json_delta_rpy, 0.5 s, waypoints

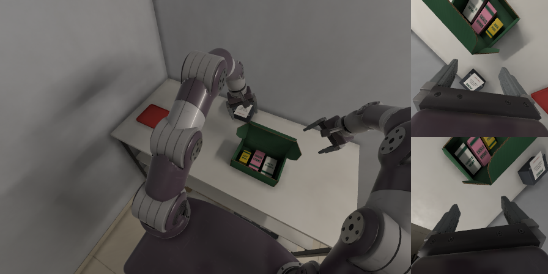R 580 -157 254, 15 30 -94, 50 80 33, 94. L 580 151 253, 14 -30 -94, -50 80 -33, 94. Base. Head 29 54. Camera 8 35 848, 51 28 -81, 48 -88 0

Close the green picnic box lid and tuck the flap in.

{"right": {"position": {"x": 4.9, "y": 39.7, "z": -32.1}, "rotation": {"roll": 0.0, "pitch": 0.1, "yaw": -1.3}}, "left": {"position": {"x": 7.8, "y": -22.6, "z": -35.6}, "rotation": {"roll": 0.1, "pitch": 0.0, "yaw": 0.2}}, "head": {"pan": 0.0, "tilt": 0.1}}
